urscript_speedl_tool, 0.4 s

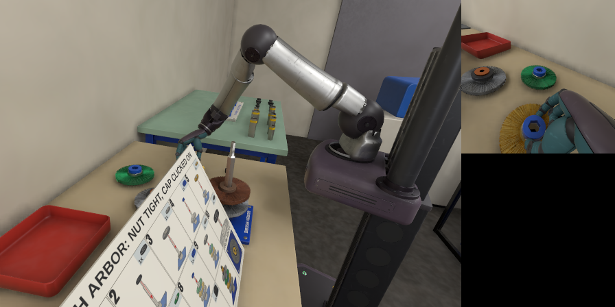R -108 439 836, 6 88 -47, -99 0 -14, 25, tips 16 19 124, 15 74 125, 6 45 63, -10 43 56, -22 42 51. Base. Camera 478, 5 41 91, 99 -11 0

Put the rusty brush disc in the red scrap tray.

speedl(in_tool([0.052, -0.006, -0.072, 0.03, 0.00, -0.04]), a=5)
rq_move(106)
set_thumb([0.000, -0.050, 0.000])
set_index([-0.001, 0.053, 0.000])
set_middle([0.000, -0.003, 0.015])
set_ring([0.001, -0.004, 0.016])
set_little([0.001, -0.005, 0.016])
set_base([0.000, 0.000, 0.000])
